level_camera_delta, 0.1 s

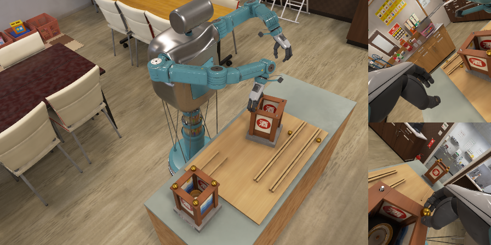R 273 1047 1064, 0 100 0, -65 0 -76, 21, tips 13 29 124, 24 65 125, 6 65 125. L 460 947 1350, 0 100 -1, -73 0 69, 35, tips 15 -22 124, 24 -72 125, 6 -71 125. Base. Camera 2101, -7 73 68, 100 10 0

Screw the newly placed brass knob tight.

R499500499500452500503t501498500i500502500m500502500 L499499500500500500499t500501500i500500500m500500500 B500500500
